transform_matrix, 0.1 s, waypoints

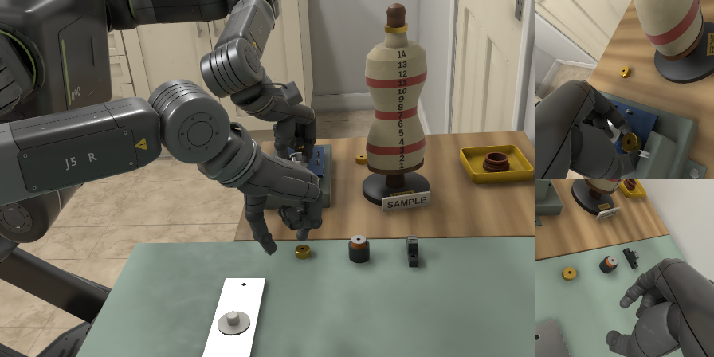R 473 -325 103, 0 0 -100, 82 57 0, 17, tips 15 24 124, 15 70 126, 7 43 74, -10 41 66, -22 39 60. L 467 -44 61, 0 0 -100, -63 -77 0, 11, tips 14 -27 124, 15 -62 126, 7 -44 74, -10 -40 66, -21 -39 59. Base. Camera 559 -920 518, -15 86 -48, 99 11 -10
right matrix: -0.574 0.819 -0.003 0.473 0.819 0.574 0.004 -0.325 0.005 0.000 -1.000 0.103; gripper: 0.017; thumb: 0.015 0.024 0.124; index: 0.015 0.070 0.126; middle: 0.007 0.043 0.074; ring: -0.010 0.041 0.066; little: -0.022 0.039 0.060
left matrix: 0.774 -0.633 0.000 0.467 -0.633 -0.774 -0.003 -0.044 0.002 0.002 -1.000 0.061; gripper: 0.011; thumb: 0.014 -0.027 0.124; index: 0.015 -0.062 0.126; middle: 0.007 -0.044 0.074; ring: -0.010 -0.040 0.066; little: -0.021 -0.039 0.059
base: 0.000 0.000 0.000

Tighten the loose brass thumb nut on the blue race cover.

right matrix: -0.570 0.822 -0.003 0.473 0.822 0.570 0.004 -0.325 0.005 0.000 -1.000 0.102; index: 0.015 0.069 0.126; middle: 0.006 0.043 0.074; ring: -0.010 0.041 0.065; little: -0.021 0.039 0.060
left matrix: 0.375 -0.927 -0.002 0.467 -0.927 -0.375 0.000 -0.045 -0.001 0.002 -1.000 0.060; gripper: 0.000; thumb: 0.017 -0.042 0.120; index: 0.017 -0.049 0.121; middle: 0.007 -0.044 0.071; ring: -0.010 -0.040 0.063; little: -0.021 -0.039 0.057
